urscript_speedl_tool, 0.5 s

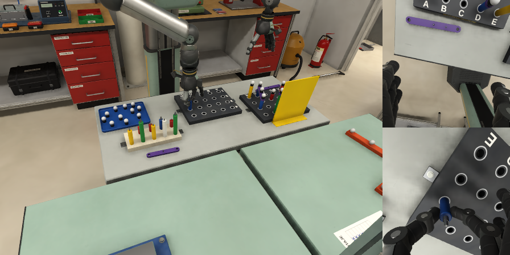R 20 624 910, 5 100 6, 49 -8 87, 11, tips 0 -16 144, 23 78 145, 0 12 146, -23 78 145. L 377 488 1210, 0 100 0, -87 0 -50, 126, tips 0 76 145, 23 -74 147, 0 -74 147, -23 -74 147. Base. Camera 1540, 3 65 76, 100 -4 0

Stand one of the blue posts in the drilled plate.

speedl(in_tool([0.001, 0.000, -0.002, 0.00, 0.00, 0.00]), a=5) # right
rq_move(226) # right
set_thumb([0.000, -0.029, 0.011]) # right
set_index([0.000, 0.000, 0.000]) # right
set_middle([0.000, 0.041, 0.015]) # right
set_ring([0.000, 0.000, 0.000]) # right
speedl(in_tool([0.000, 0.000, 0.000, 0.00, 0.00, 0.00]), a=5) # left
rq_move(0) # left
set_thumb([0.000, 0.000, 0.000]) # left
set_index([0.000, 0.000, 0.000]) # left
set_middle([0.000, 0.000, 0.000]) # left
set_ring([0.000, 0.000, 0.000]) # left
set_base([0.000, 0.000, 0.000])
